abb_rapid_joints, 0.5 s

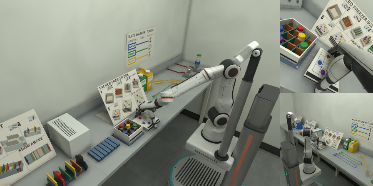R joints -44 -3 127 -57 42 66, 474 284 20, 1 0 -100, 100 -1 1, 136, tips 21 -21 173, 30 151 176, 6 147 178, -17 146 172, -39 141 149. Torso joints 329. Base. Camera -196 1258 945, 52 -69 -50, -78 -62 4
MoveAbsJ [-43.5,-3.3,127.1,-57.0,42.1,66.2], vmax, fine, tool0;
g_MoveTo 136.3;
Set_thumb [20.9,-21.3,173.3];
Set_index [29.7,151.4,175.8];
Set_middle [5.6,147.4,178.4];
Set_ring [-17.4,146.2,171.9];
Set_little [-39.0,141.1,149.0];
Set_torso [329.3];
Set_base [0.0,0.0,0.0];

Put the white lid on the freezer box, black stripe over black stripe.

MoveAbsJ [-45.1,-5.0,119.7,-52.9,51.1,55.8], vmax, fine, tool0;
g_MoveTo 133.8;
Set_thumb [21.1,-16.0,175.0];
Set_index [29.8,150.0,176.5];
Set_middle [5.7,146.7,178.5];
Set_ring [-17.4,144.8,172.6];
Set_little [-39.2,143.2,148.5];
Set_base [0.0,-0.1,0.0];
